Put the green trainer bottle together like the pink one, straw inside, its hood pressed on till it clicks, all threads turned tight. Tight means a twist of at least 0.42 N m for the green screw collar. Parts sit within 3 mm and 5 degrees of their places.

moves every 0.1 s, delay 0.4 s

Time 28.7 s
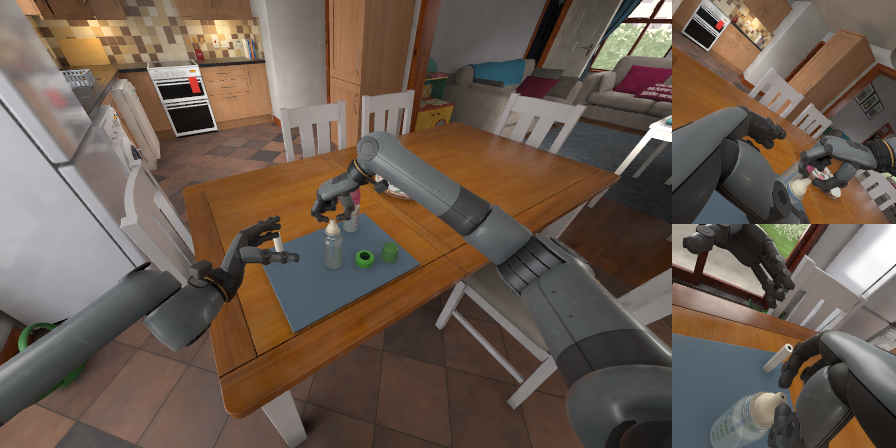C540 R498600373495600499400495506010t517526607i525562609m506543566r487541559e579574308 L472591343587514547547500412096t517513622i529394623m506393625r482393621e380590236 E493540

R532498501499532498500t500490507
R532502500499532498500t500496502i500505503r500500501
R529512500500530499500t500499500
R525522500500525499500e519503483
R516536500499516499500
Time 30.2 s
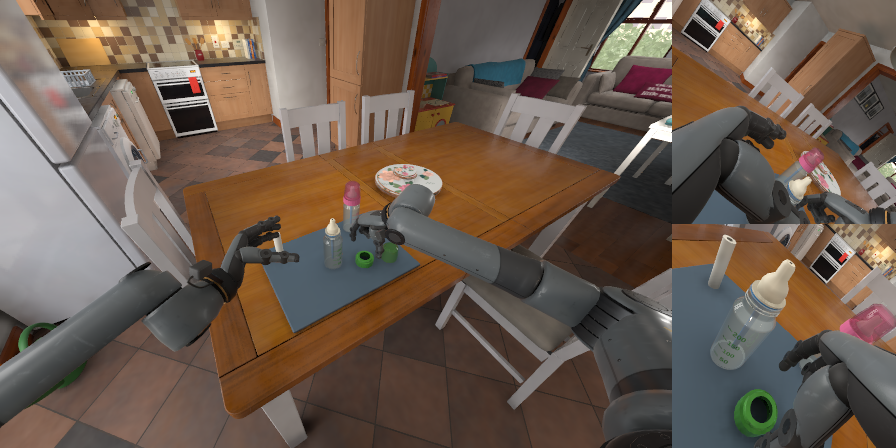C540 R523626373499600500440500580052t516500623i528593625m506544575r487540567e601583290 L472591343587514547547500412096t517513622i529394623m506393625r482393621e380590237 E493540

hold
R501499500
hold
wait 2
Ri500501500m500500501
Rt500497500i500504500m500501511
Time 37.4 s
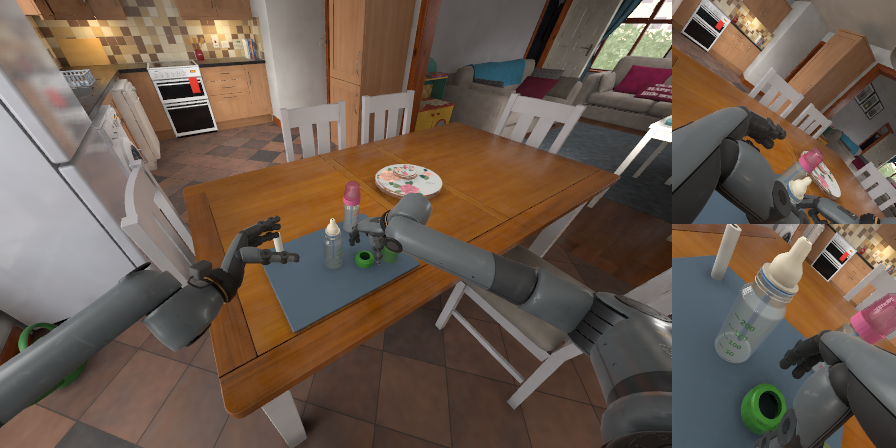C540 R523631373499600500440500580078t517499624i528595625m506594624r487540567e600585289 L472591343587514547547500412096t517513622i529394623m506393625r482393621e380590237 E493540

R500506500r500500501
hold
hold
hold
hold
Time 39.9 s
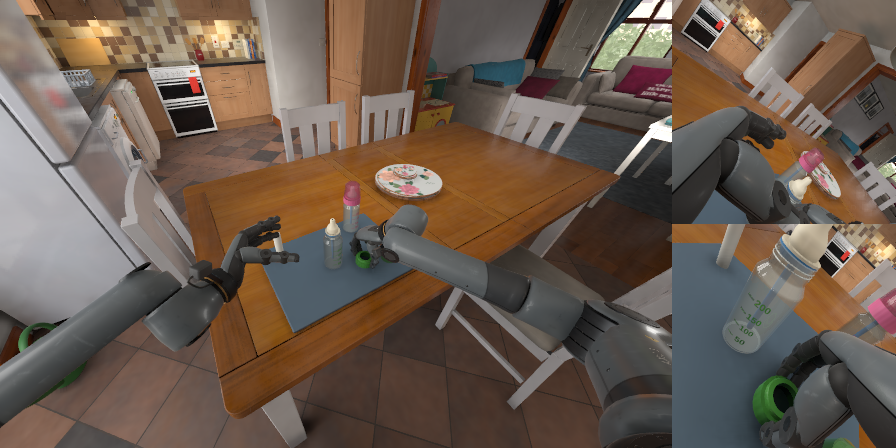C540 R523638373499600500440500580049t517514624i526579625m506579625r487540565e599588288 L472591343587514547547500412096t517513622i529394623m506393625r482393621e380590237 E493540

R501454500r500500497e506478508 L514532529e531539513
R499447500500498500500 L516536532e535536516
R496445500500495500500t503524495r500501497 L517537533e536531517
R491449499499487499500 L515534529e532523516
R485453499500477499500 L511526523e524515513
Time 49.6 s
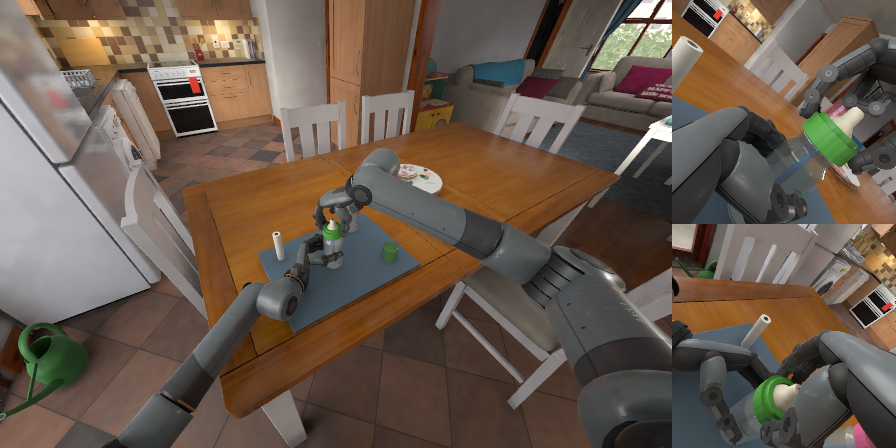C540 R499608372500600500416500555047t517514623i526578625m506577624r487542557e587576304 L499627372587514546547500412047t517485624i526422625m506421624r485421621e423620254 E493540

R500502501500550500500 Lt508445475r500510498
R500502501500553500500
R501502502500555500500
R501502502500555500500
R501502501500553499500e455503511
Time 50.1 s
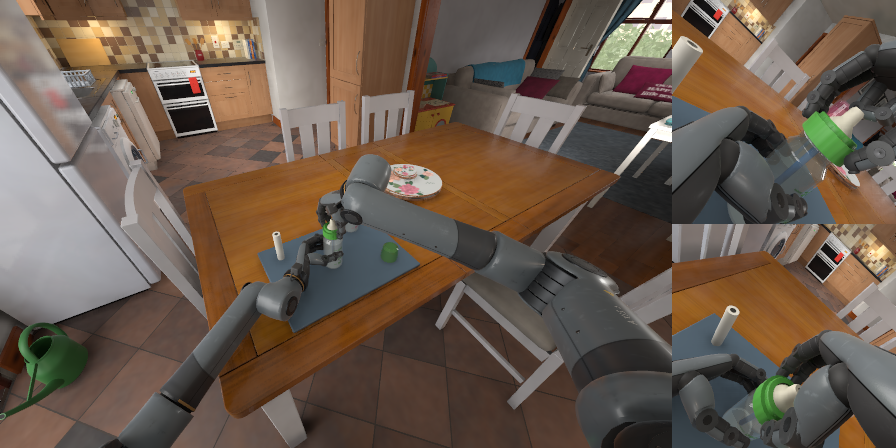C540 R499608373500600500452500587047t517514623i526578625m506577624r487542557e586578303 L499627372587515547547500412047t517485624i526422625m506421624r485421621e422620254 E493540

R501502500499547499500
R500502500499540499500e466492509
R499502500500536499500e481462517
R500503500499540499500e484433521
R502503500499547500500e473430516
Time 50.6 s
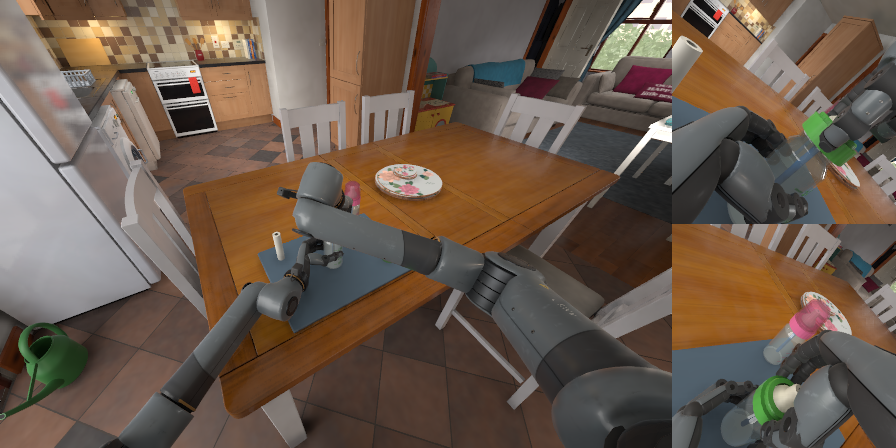C540 R499608373499600500546500589047t517514623i526578625m506577624r487542557e568583308 L499627372587514547547501412047t518485623i526422625m506421624r485421621e423621254 E493540

R502502500499547500500e467446506
R502502500499540500500e467464501
R501502501499525500500 L500500500
hold
R501502500
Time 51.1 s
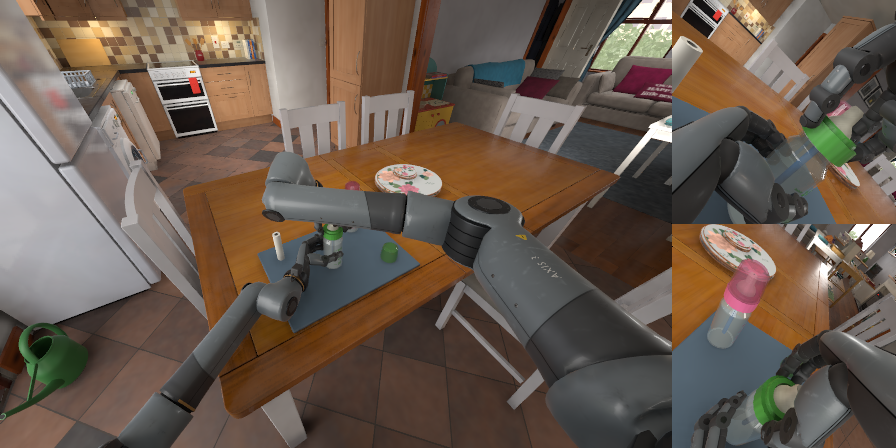C540 R499608373500600500595500531047t516514623i526578625m506577624r487542557e554561317 L499627372587515547547501412047t518485623i526422625m506421624r485421621e422620254 E493540

hold
Rt503522497i499490499m500491498r500501499
Rt501509499i500496499m500496499e501495500
Rt500499500i500501500m500501500r500499500
Rt500499500r500499501e500494500 Le499501499
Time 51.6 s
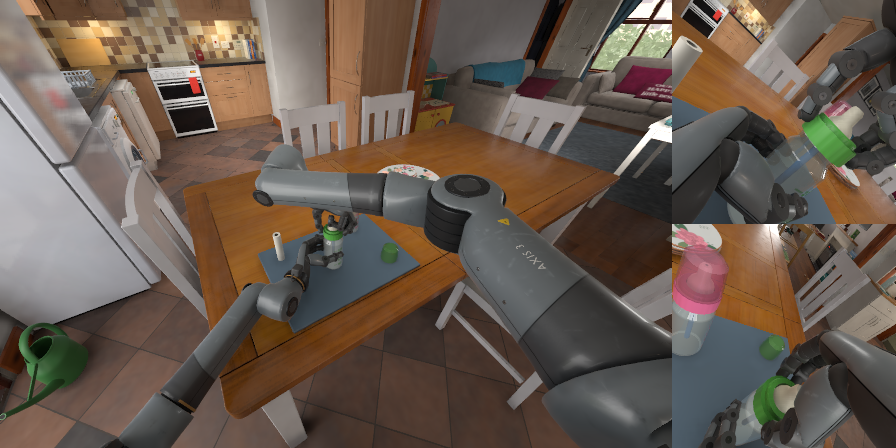C540 R500608373500600500600500501047t516514623i526578625m506577624r487542557e544552317 L499628372587515547547501412047t518485623i526422625m506421624r485421621e423620254 E493540

Rt500499500i500502500m500502500
Rt500499500i500503500m500503500e498494500
Rt501497500i500505500m500505500
R499499500500488500500t501493500i501508500m500508500r500499504e507483499
R499500500500473500500m500507500r500499505e516472499
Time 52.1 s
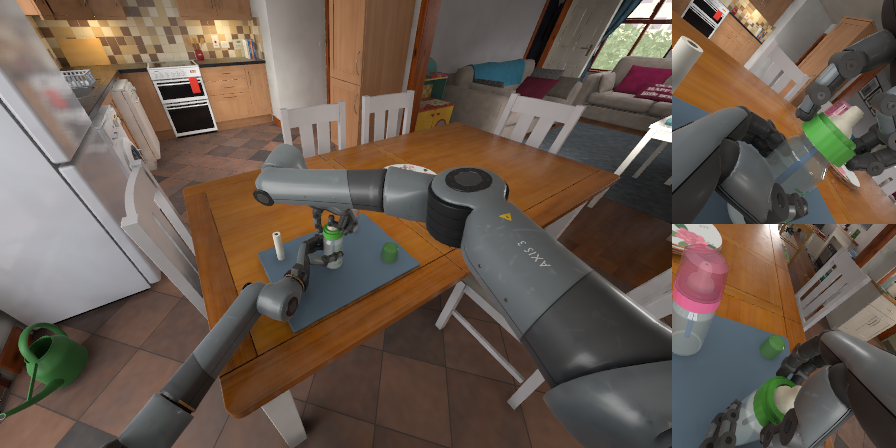C540 R500608373500600500600500501051t516511623i526579625m506578624r487542557e544550317 L499627372587514547547501412047t518485623i526422625m506422624r485421621e423621253 E493540

R500499500500460500500t500497500r500499505
R500499500500451501500r500499505
R500500500500447501500t500501500r500499504
R500500499501447500500r500500503
R499499499501447500500r500500502
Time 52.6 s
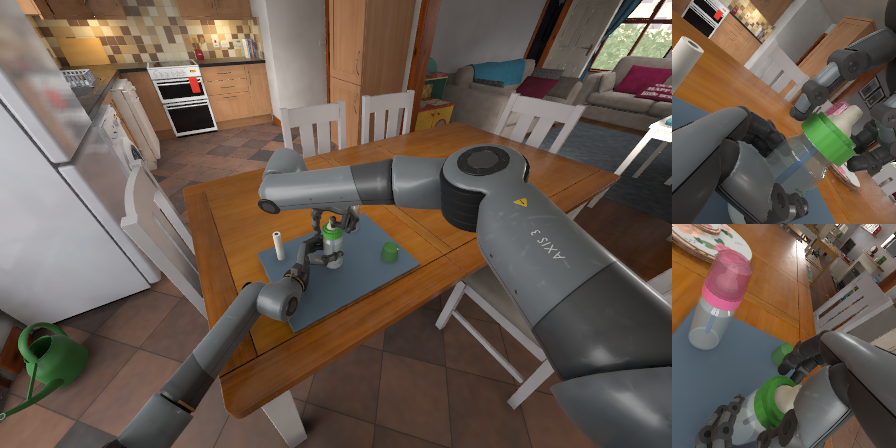C540 R500608373500600500596500528066t517504623i527587625m506587624r487541561e547542316 L499627372587514547547500412047t518485623i526422625m506422624r485421621e423621253 E493540

R498499499500446501500e545495487
R499500500500446501500
R500499500500446501500
R501499500501451500500e526497487
R500499500501457501500 Lt505445475
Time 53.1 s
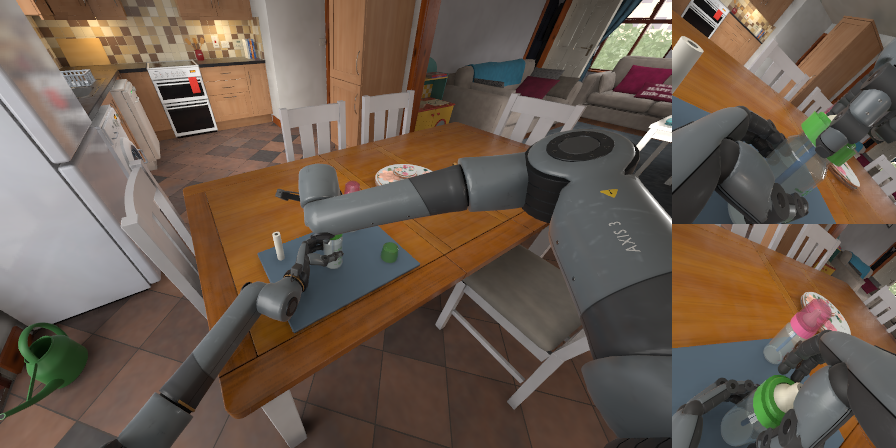C540 R499609373501600500529500596066t517505623i527588625m506588624r487540566e570537313 L499627372587514547547500412047t518485623i526422625m506422624r485421621e423620253 E493540

R500500501500460501500
R501499501500463500500
R501499502500466500500
R500499501500466500500e499519505
R499500500500463500500e499539508
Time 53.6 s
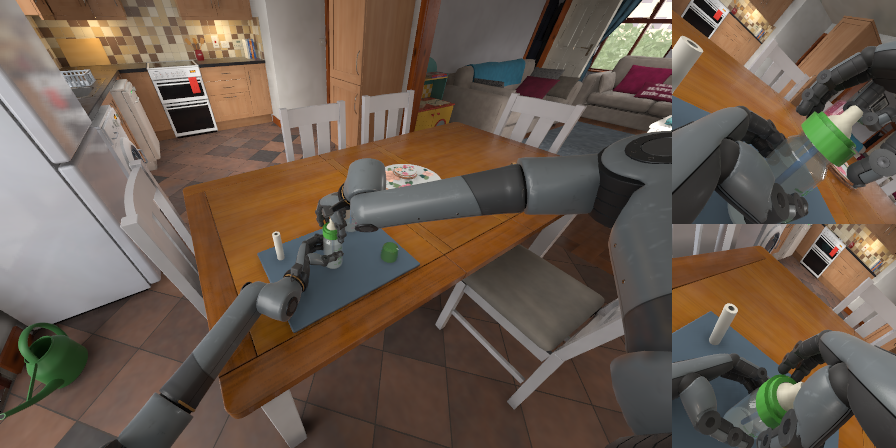C540 R499609372500600500441500581066t517505623i527588625m506588624r487540567e586535306 L499627372587514547547500412047t517485623i526422625m506422624r485421621e422621253 E493540

R501501500500460500500e492547511
R502501500500457500500
R501501499500452499500
R500501499500450499500
R499501499500456500500
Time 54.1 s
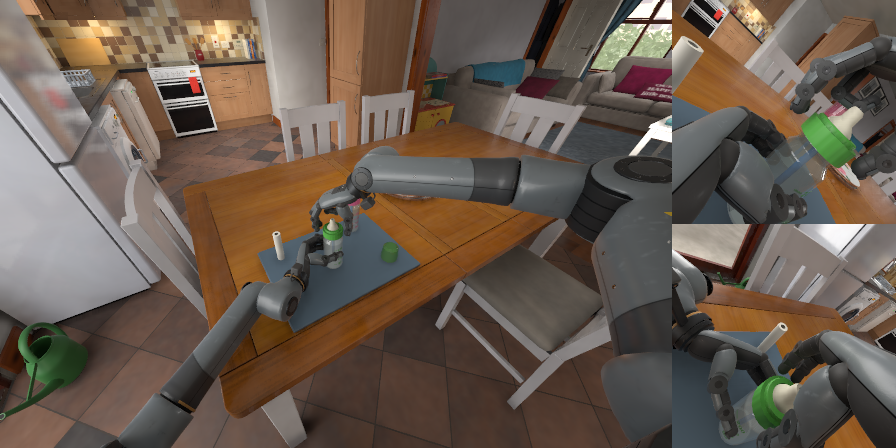C540 R499608373500600500403500526066t517505623i527588625m506588624r487540567e587542308 L499627372587514547547500412047t517485623i526422625m506422624r485421621e423621253 E493540

R500500500500467499500
R501500500500483499500
hold
hold
hold
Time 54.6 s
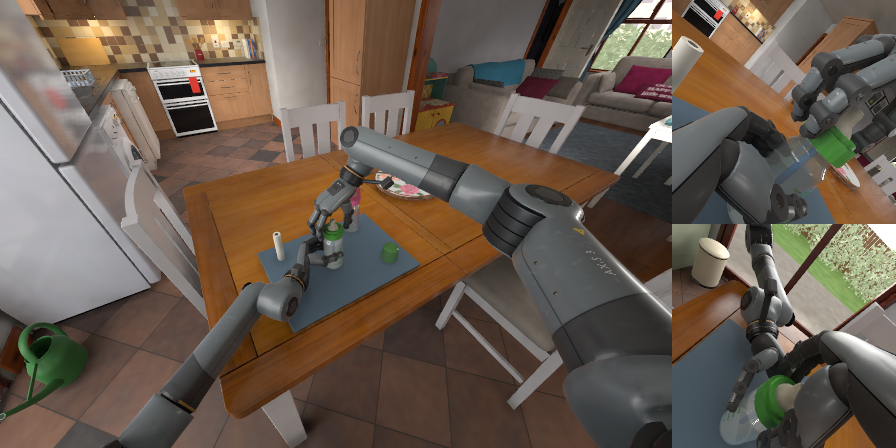C540 R499609372498600500416498446066t517505623i527588625m506588624r487540567e569555315 L499627372587514547547500412047t516486623i526422625m506422624r485421621e423621253 E493540

hold
hold
hold
R500500501
hold
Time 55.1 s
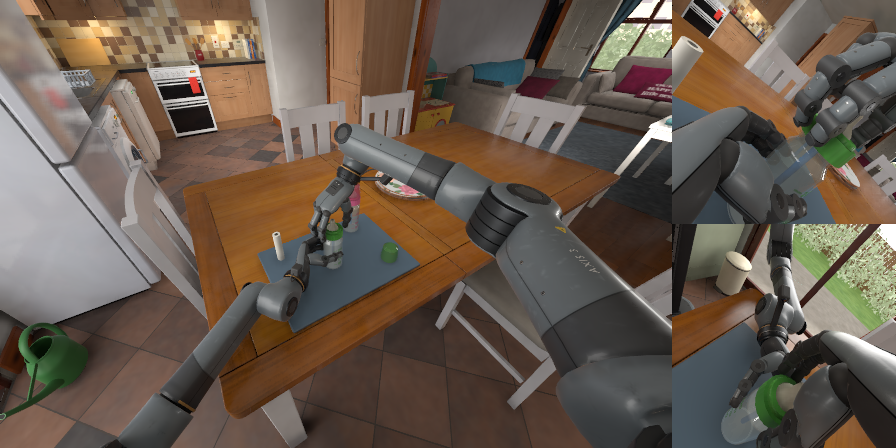C540 R499609372499600499421499439066t517505623i527588625m506588624r487540567e563556316 L499627372587514547547500412047t516485623i526422625m506422624r485421621e422621253 E493540

hold
Lt508445475r500509499
Rt500503500i500498500m500498500
Rt500506500i499495500m500495500
hold
Rt500506500i499495500m500495500
Rt500505500i500495500m500495500
Rt500505500i500495500m500495500
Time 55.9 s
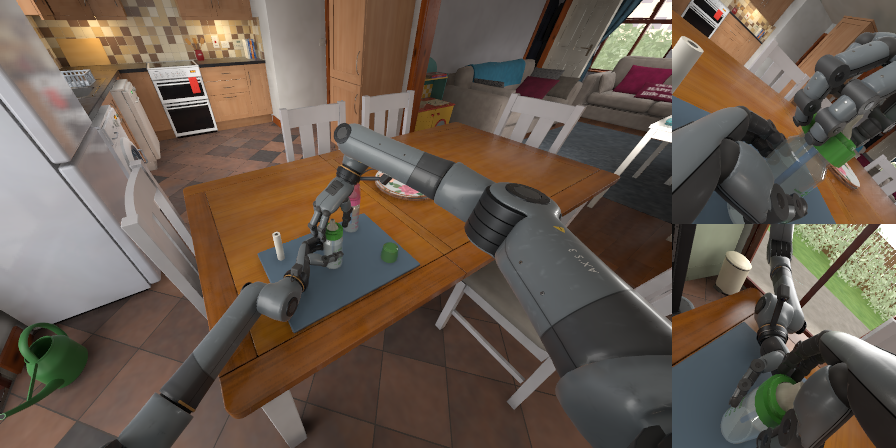C540 R499609372499600500421499439064t517506623i527587625m506587624r487540567e562556316 L499627372587514547547500412047t517485623i526422625m506421624r485421621e423621253 E493540

Rt500504500i500495500m500495500
Rt500501500i500499500m500499500
Rt501511499i500496499m500496499r500500498
R500500500t501520497i499492499m500492498r500500497
R500500500500501500500t502524496i499489499m500489498
R499500500500512500500i499489499r500500497
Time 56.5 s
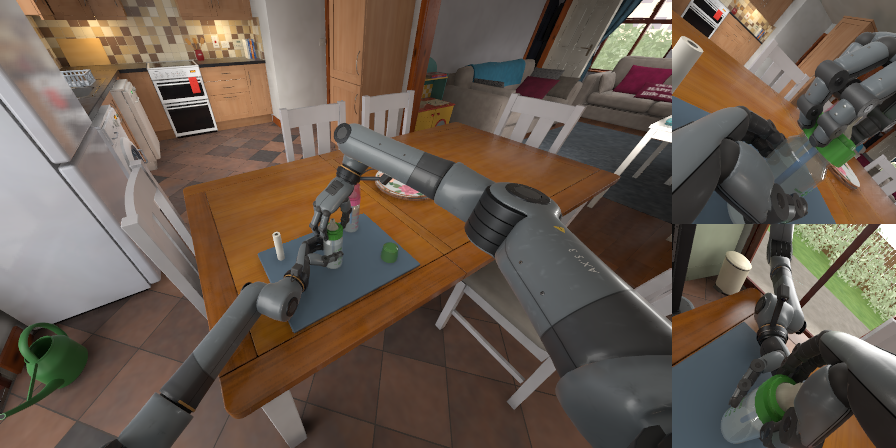C540 R499609372499600500421499439050t517513623i526579625m506580624r487540567e562556316 L499627372587514547547501412047t517485623i526422625m506421624r485421621e423620253 E493540

R499500500500526500500t502524495i499487498m500487497r500500497
R501500500500539500500e546492489
R501500500500548500500r500500497
R500500500500549500500
R499500500501545500500e529476486
R499500501501542501500r500501498
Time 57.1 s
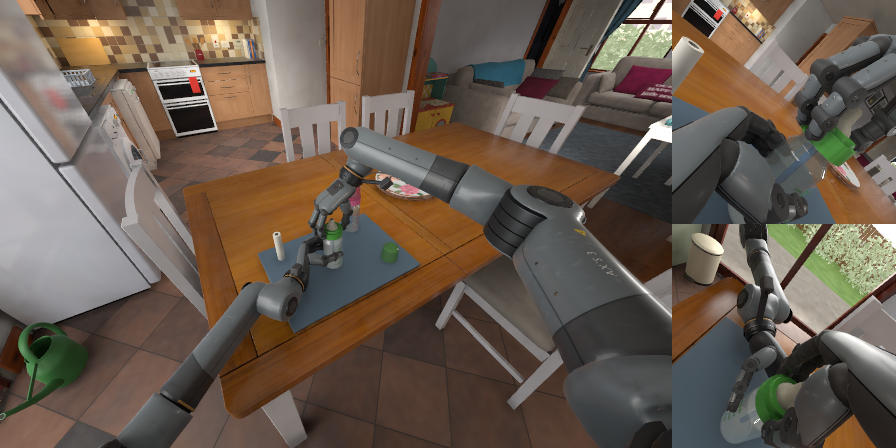C540 R499609372500600500408500462047t516515623i526578625m506579624r487540562e569556315 L499627372587514547547500412047t518485623i526422625m506421624r485421621e423620253 E493540

R499500500500539501500
R499500500500537501500e504481495
R499499501500537501500r500501498
R499499500500540501500
R499500501500543501500
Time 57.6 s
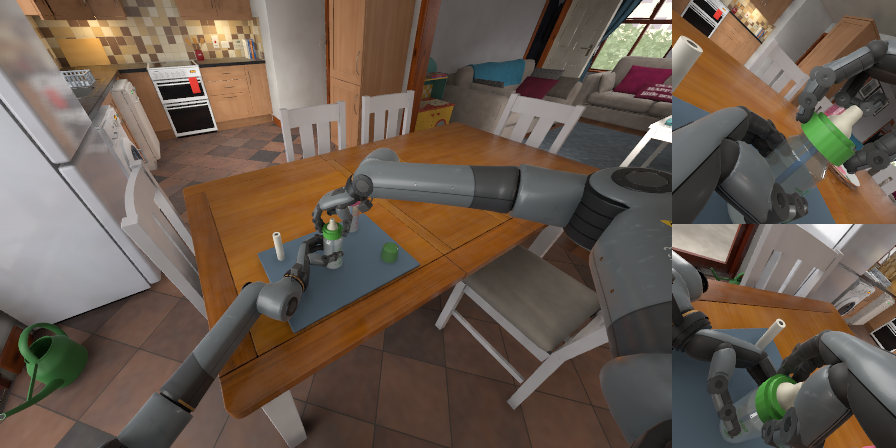C540 R499609372501600500410501544047t516515623i526578624m506579624r487541559e588545307 L499627372587514546547500412047t518485623i526422625m506421624r485421621e422620254 E493540

R499500501500547501500e485505509
R500500501500551500500
R500500501500554500500e463502516
R500500502500555500500t504524495r500501500
R500500501500555500500
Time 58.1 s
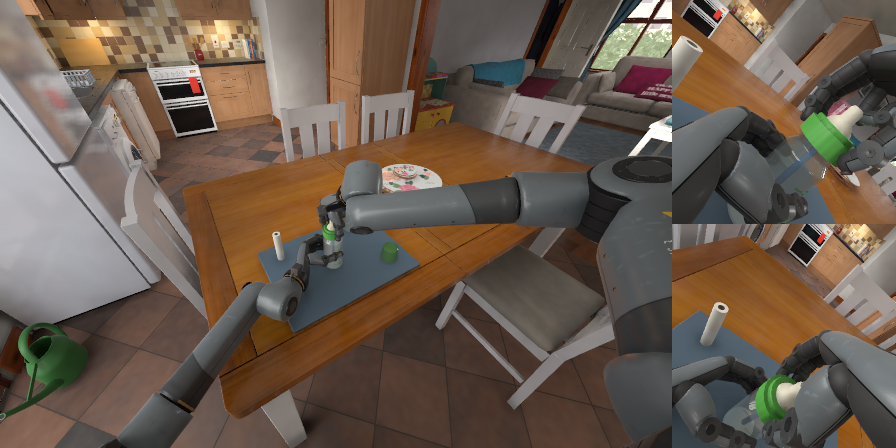C540 R499609372500600499464501593047t516515623i526578624m506579624r487542556e587542307 L499627372587515547547501412047t518485623i526422625m506422624r485421621e422620253 E493540

R500500501500555499500e452508511
R501500500499555499500
R501501499499555499500e450500503
R500501499499549499500e450489499
R500501499499540499500e457487496
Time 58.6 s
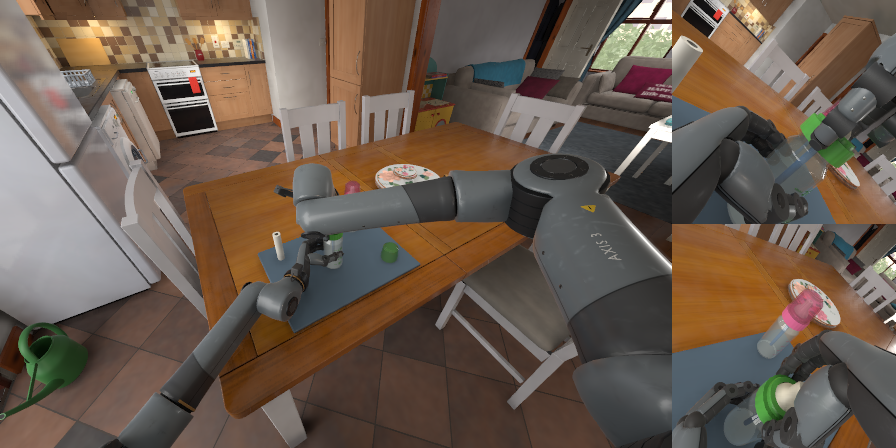C540 R499609373499600500559501580047t516515623i526578624m506579624r486543556e569544315 L499627372587514547547500412047t518485623i526422625m506422624r485421621e423620254 E493540

R500500499500526500500e473491496
R500500500500511501500
R501500500
hold
hold
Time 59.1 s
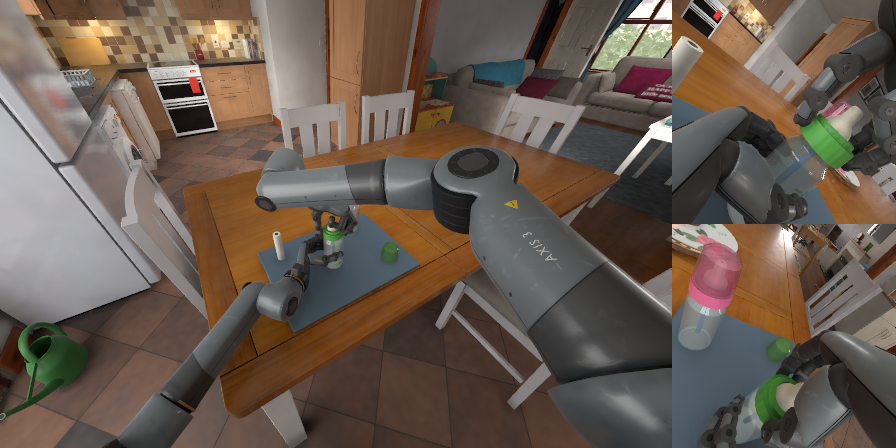C540 R499609373500600500600500506047t516515623i526578624m506579624r486543556e544543316 L499627372587514547547501412047t517485623i526422625m506422624r485421621e423621253 E493540

hold
Rt502516498i499492499m500492499e498497500
Rt500504500i500498500m500498500 Lt506445476i497535489
R500500500500500500500t500499500i500501500m500501500
Rt500499500i500502500m500502500
Rt500499500i500502500m500502500
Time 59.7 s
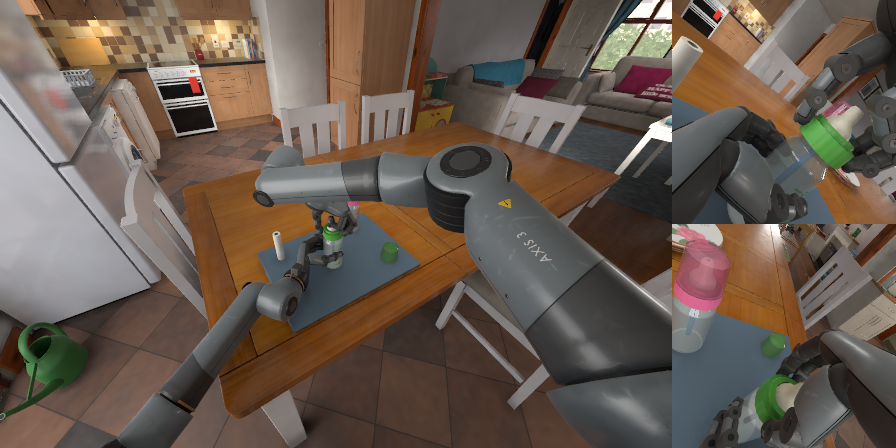C540 R499609373500600500600500501047t517515623i526578624m506579624r486543556e541542316 L499627372587514547547501412047t517485623i526422625m506422624r485421621e423620253 E493540

R500500500500498500500t500498500i500503500m500503500
R499500500500486500500t500493500i501506500m500506500r500499502e510492500
R499500500500471500500t500492500i501507500m500507500r500498506
R501499501501458500500t500495500m500505500r500497507
R501499500501451500500i500503500r500498506e540480497
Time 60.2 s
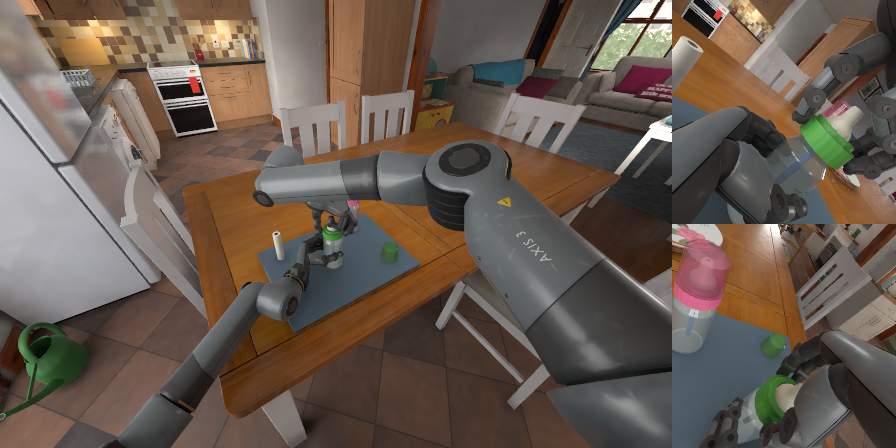C540 R499609373500600500600500502052t516512624i527580625m506581624r486543556e541541315 L499627372587514547547500412047t517485623i526422625m506422624r485421621e423621253 E493540

R500499500500448500500r500500505
R499499499500447500500
R499500499500447500500e546492490
R500500500500447501500r500500501
R500499500500447501500e540498487
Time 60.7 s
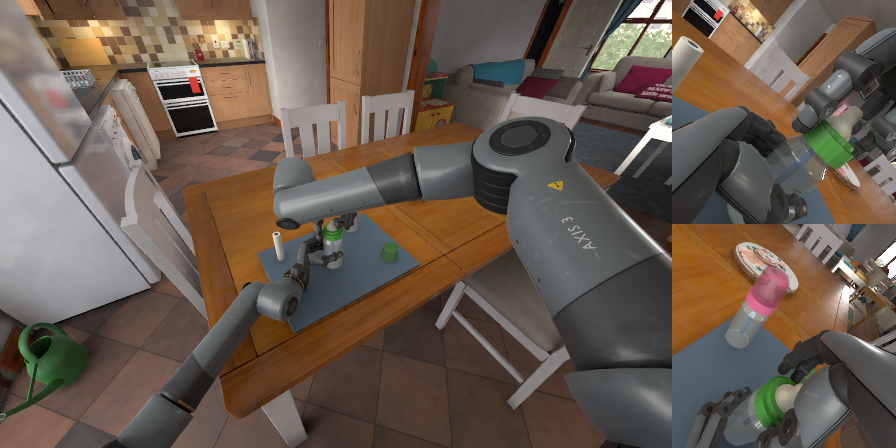C540 R499609373500600500576500565066t516505624i527587625m506588624r487540564e554534315 L499627372587514547547500412047t517485623i526422625m506422624r485421621e422621253 E493540

R501500500500448500500
R501499500500453501500
R501500501500458501500e514496492
R501500502500462501500
R500499502500466500500
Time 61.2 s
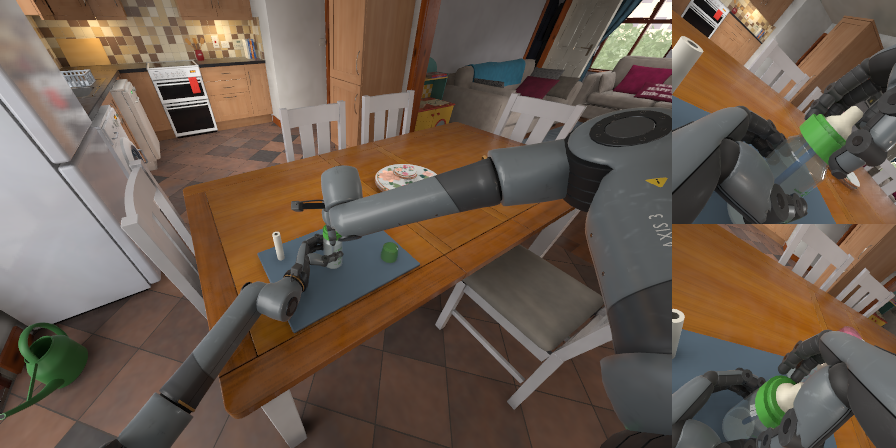C540 R499609372501600500486500599066t516505624i527588625m506588624r487540567e577530309 L499627372587514547547500412047t517485623i526422625m506422624r485421621e422621253 E493540

R501499502500470500500
R500499501500470500500e503520505
R500501500500467499500e506540508
R501501500500463500500e501549510
R501500500500459500500e490546511
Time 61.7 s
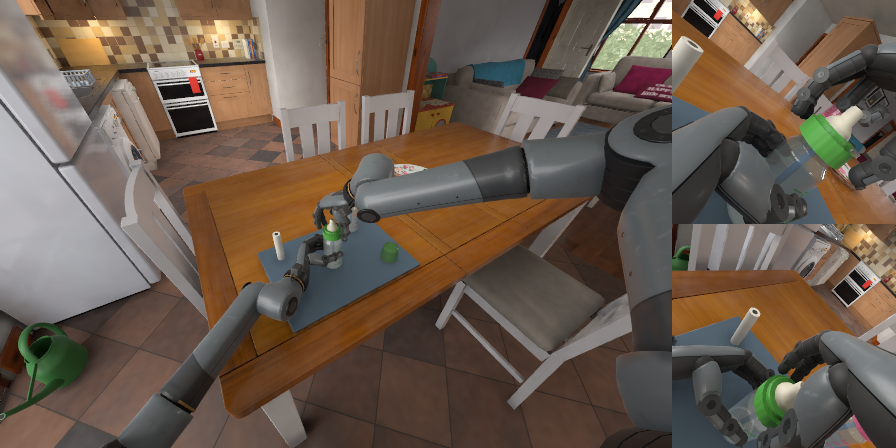C540 R499609372500600500423500564066t516505624i527588625m506588624r487540567e584528306 L499627372587514547547500412047t517485623i526422625m506422624r485421621e423621253 E493540

R501500500500453500500
R501500499500451500500
R500500499500455500500
R500501499500465499500e459504510
R500500500500480499500 Le501501500
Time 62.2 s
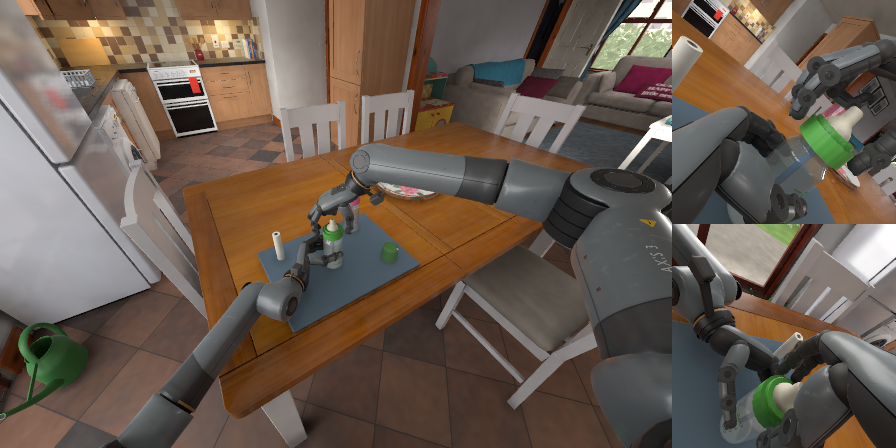C540 R499609372500600500400500501066t516505624i527588625m506588624r487540567e583547310 L499627372587515547547500412047t517485623i526422625m506422624r485421621e422621253 E493540

hold
R500500500
hold
R500500500t500504500i500496500m500497500
Rt500505500i499495500m500495500
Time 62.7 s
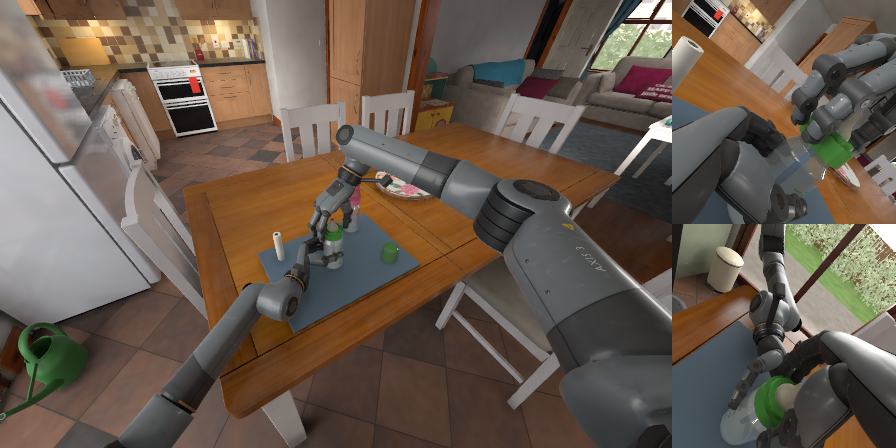C540 R499609372499600499418499443066t516505624i527588625m506588624r487540567e565554316 L499627372587514547547500412047t517485623i526422625m506422624r485421621e423620253 E493540

Rt500505500i499495500m500495500
Rt500505500i500495500m500495500
Rt500504500i500495500m500495500
Rt500504500i500495500m500495500
Rt500504500i500495500m500495500
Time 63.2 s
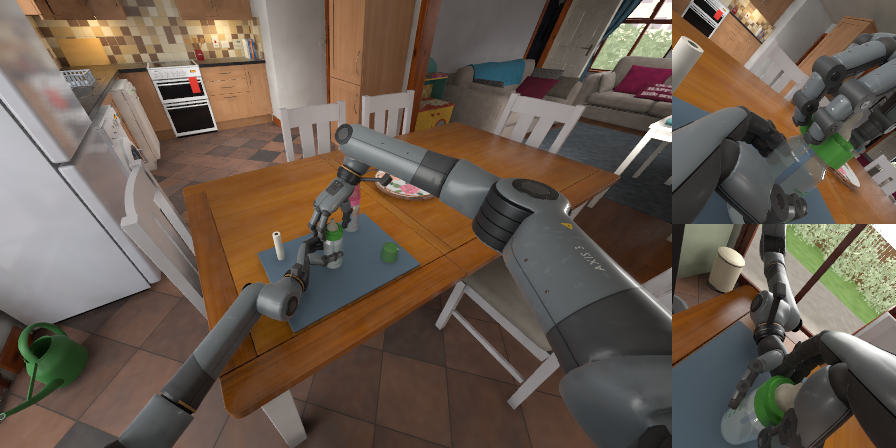C540 R499609372500600499418499443059t516508624i527584625m506585624r487540567e564554316 L499627372587514547547500412047t517485623i526422625m506422624r485421621e423621253 E493540

Rt501500500i500499500m500500501
Rt502523497i499489499m500490498r500500498
Rt504544486i498479495m500480493r500500497
R500500500500503500500t506556476i498471492m500473489
R500500500500515500500r500500497
R499500501500528500500t508555475i497469490m500470488r500500497e533494493
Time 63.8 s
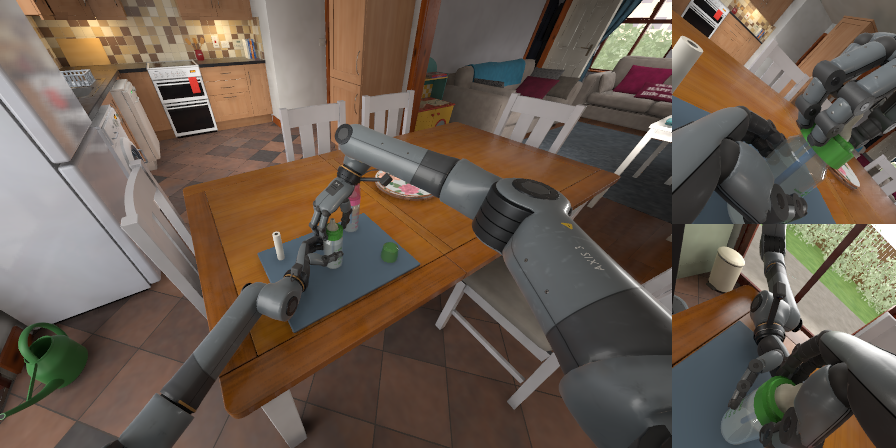C540 R499609372500600500418499443050t517512624i526578625m506579625r487540567e564554316 L499627372587514547547500412047t517485623i526422625m506422624r485421621e423621253 E493540

R500500501500539500500
R499500501500545500500r500500497e541484485
R499500501501544501500
R499500501501542501500e523472487
R499500501500539501500t509555474r500501498
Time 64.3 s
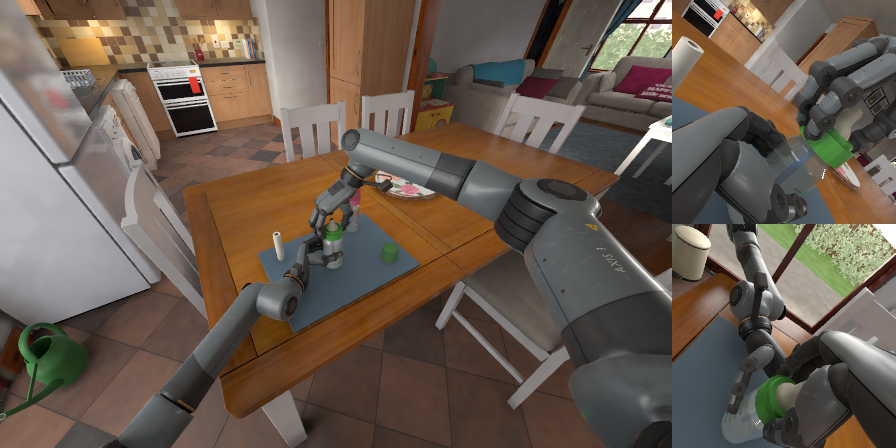C540 R499609372501600500405500469045t515516624i526577625m506578624r487540562e572553314 L499627372587514547547500412047t517485623i526422625m506421624r485421621e423621253 E493540

R499500501500536501500
R498500501500534501500e501480495
R499499501500535501500t510555474r500501498
R499499502500537501500
R499500502500539501500e494502504
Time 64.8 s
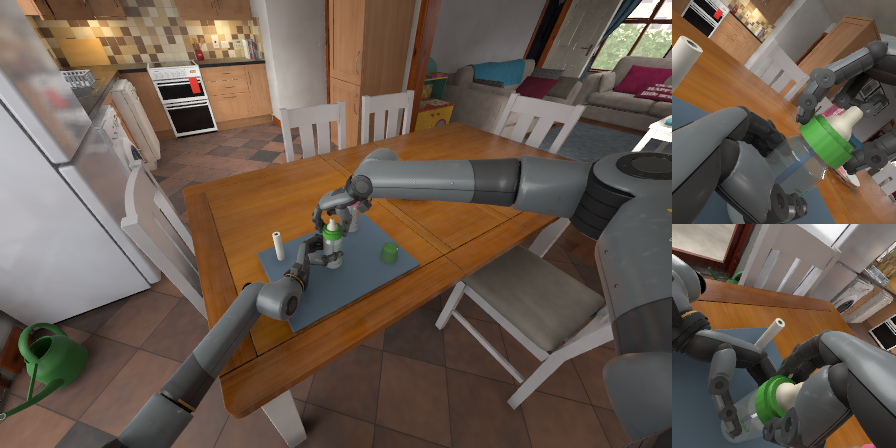C540 R499609372501600500411501545045t515516624i526577624m506578624r487541559e587541307 L499627372587514546547500412047t517485623i526422625m506421624r485421621e423620254 E493540

R499500502501544501500
R500500502501548500500
R500500502500549500500e470502513
R500500503500550500500
R501500502501550500500
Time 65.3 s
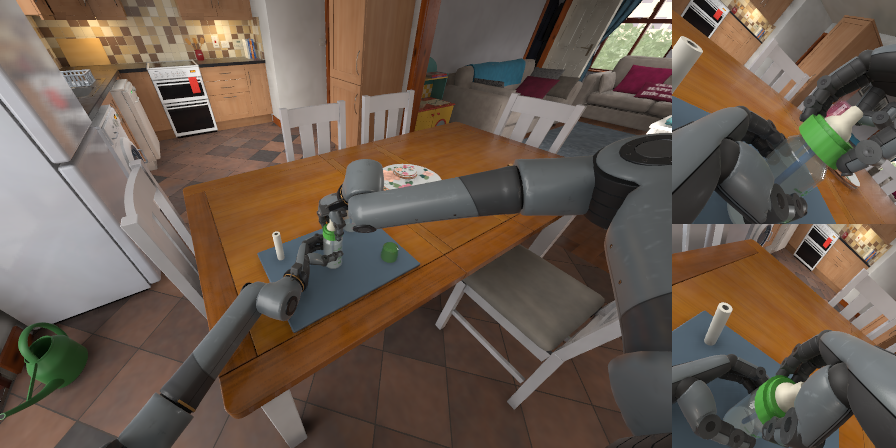C540 R499609373500600499460501592045t516516623i526577624m506578624r487542556e586536307 L499627372587515546547500412047t517485623i526422625m506421624r485421621e423621253 E493540

R501500502500550499500e458505511
R501500502500550499500
R501500501500547499500
R502500500500541499500e466510503
R502500499499532499500
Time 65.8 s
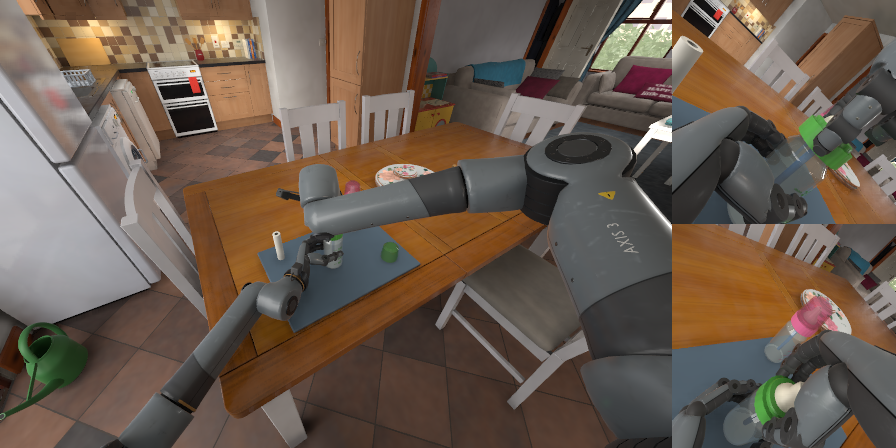C540 R499609373499600500548501588045t516515623i526577624m506577624r487542556e571538313 L499627372587514546547500412047t517485623i526422625m506421624r485421621e423621253 E493540

R502500499499518499500t516557474i498472491r500501500
Lt510445476r500510498
R502500499500503500500t520557474
hold
hold
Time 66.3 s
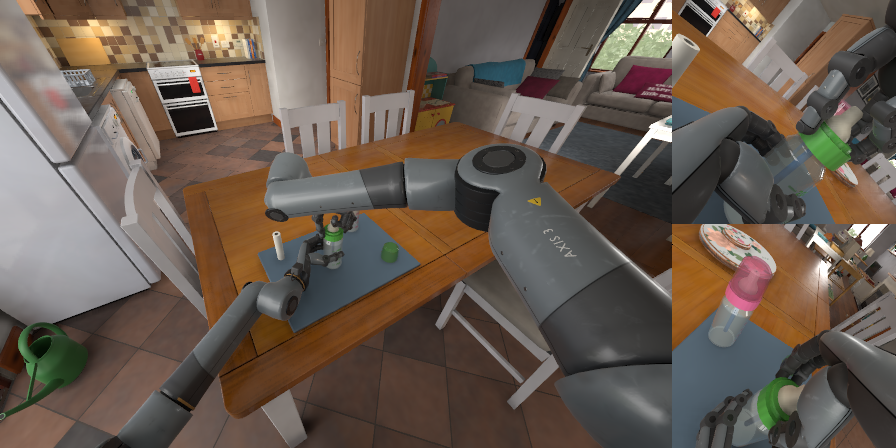C540 R499609373500600500593500536045t508515622i526575624m506578624r487542556e552542316 L500627372588514545546500411046t515485623i526424625m506422624r484420621e422620254 E493540

R501500500t514541489i498481496m500480494
Rt503510499i500495499m500495499
Rt499500500i500501500m500501500
Rt500499500i500502500
Rt501500500i500502500m500502500
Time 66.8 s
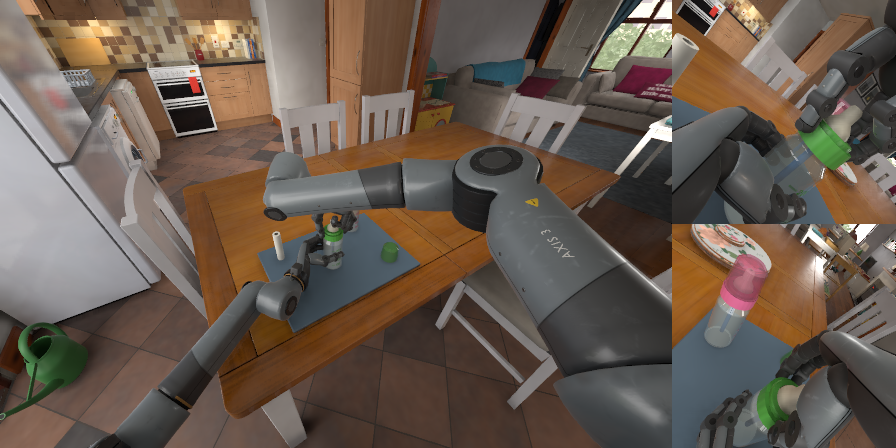C540 R499609373499600501594500535045t509515623i526575624m506578624r486543556e551543316 L499627372588515545545501411046t516485623i526424625m506422624r485421621e421619255 E493540

Rt501500500i500503500m500503500
Rt503496499i501507500m500507500r500499502
R501498500t507492500i501512500m500512500r500499505
R500486500t509488500i501516500m500515500r500499505
R500472500t507491501i501511500m500511500r500499505e499478497
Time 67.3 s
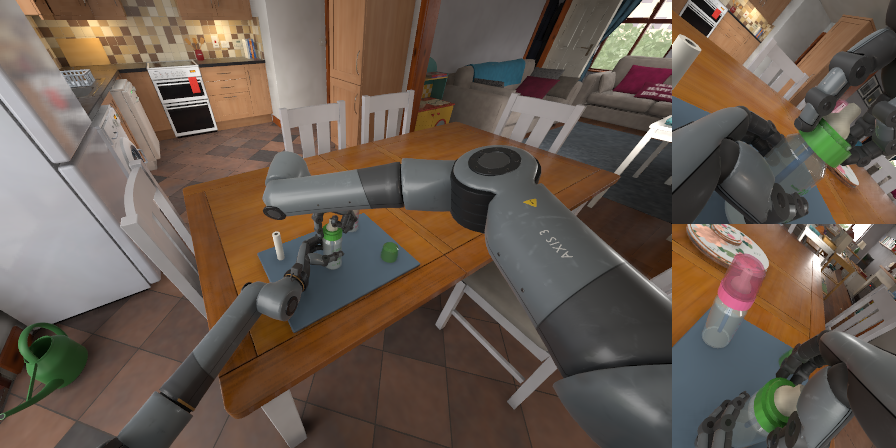C540 R499609373500600500595500533051t508510623i526577624m506579624r486543556e550543316 L499627372588514546547501411046t518485623i526424625m506423624r485422620e422620254 E493540

R501461500500498500500t503497501i500504500m500504500r500499505e500466494
R504457500500496500500t500502501i500499500m500499500r500499504e503461491
R511468501500491500500i500498500m500496500r500499503e514471492
R517484502500485500500m500497500e526483494
R526501504499478500500
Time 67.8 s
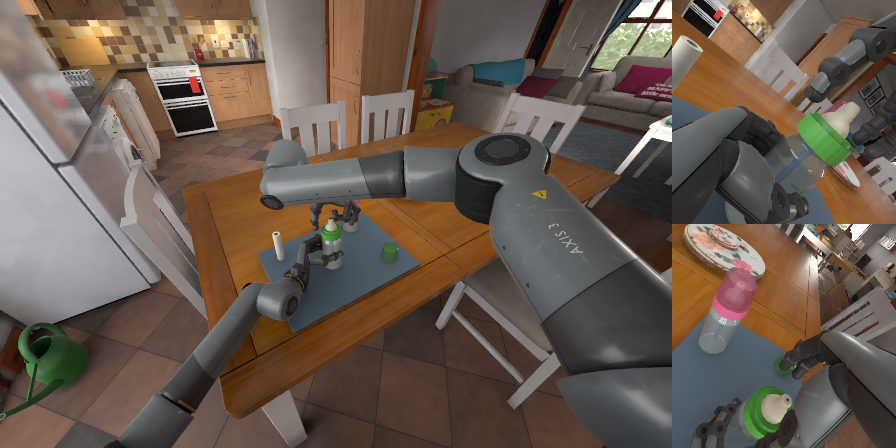C540 R500601373500600500595500532080t517498623i528594625m506596625r487541562e550539316 L499627372587514547547500412046t519485623i526424625m506423624r485422620e423621253 E493540

R532513505500472500500t500501500
R536520504500468500500
R536521504500467500500
R537523504500467500500 Lt505445476m500518495r500508499
R536523504500467500500
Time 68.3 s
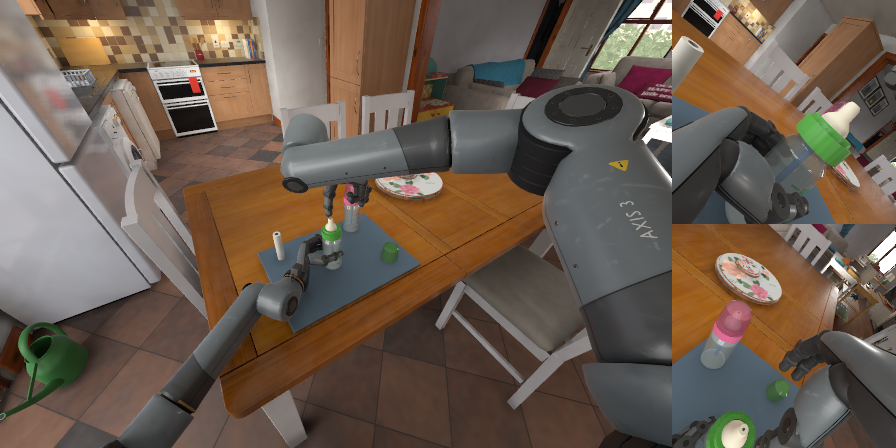C540 R509591375500600500582500558075t517501624i528592624m506592625r487540566e561526312 L499627372587514547547500412046t519485623i526424625m506423624r485422620e423621253 E493540

R537523505501467500500
R537524505501468500500
R534529504500470500500
R529534504500474500500
R518534504500484501500
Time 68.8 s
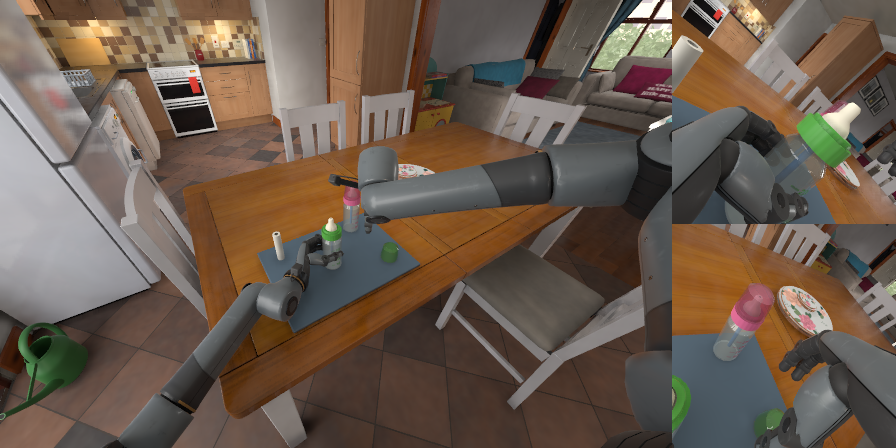C540 R528603377500600500532500595074t517502624i528592624m506592625r487540566e590530303 L499627372587514547547500412046t518485623i526424625m506423624r485422621e423621253 E493540

R507529502500494501500e501509502
R501517500
hold
hold
R500499501500500500500
